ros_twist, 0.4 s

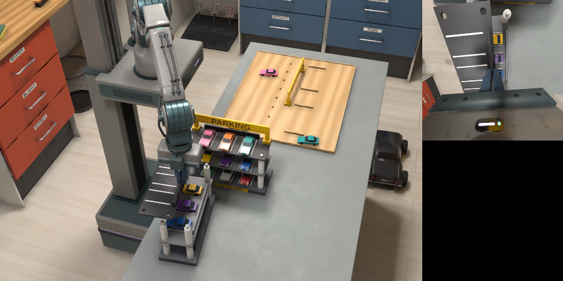R 380 -545 1030, -3 -1 -100, 99 11 -3, 4. Base. Camera 801 -1412 2041, -26 69 -67, 95 32 -4

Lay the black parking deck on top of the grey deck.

twist: {linear: {x: -0.002, y: 0.000, z: -0.034}, angular: {x: 0.01, y: 0.00, z: -0.01}}
gripper: {position: 0.000}
cmd_vel: {linear: {x: 0.000, y: 0.000}, angular: {z: 0.000}}
